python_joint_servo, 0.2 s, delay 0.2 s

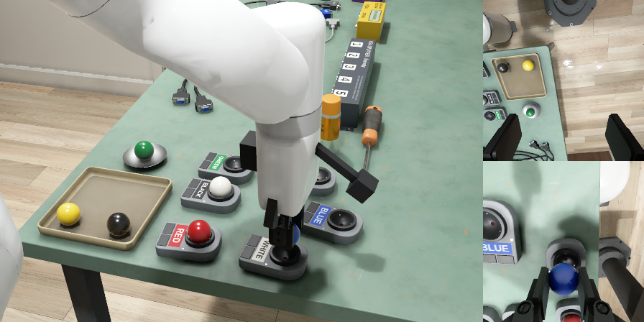R joints -66 -5 42 138 5 46 63, 435 -493 875, 0 0 -100, -100 0 0, 32. L joints 40 5 10 92 -1 83 -130, 388 -53 1082, 0 0 -100, 0 100 0, 89. Camera -105 -678 1364, 75 34 -57, 40 -92 -3
right.servo_j([-1.154, -0.094, 0.740, 2.407, 0.085, 0.802, 1.092])
right.gripper.move(0.032)
left.servo_j([0.701, 0.094, 0.173, 1.603, -0.016, 1.447, -2.266])
left.gripper.move(0.089)

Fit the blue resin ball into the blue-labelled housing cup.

right.servo_j([-1.160, 0.121, 0.754, 2.141, -0.105, 0.917, 1.224])
right.gripper.move(0.000)
left.servo_j([0.701, 0.092, 0.173, 1.604, -0.016, 1.446, -2.266])
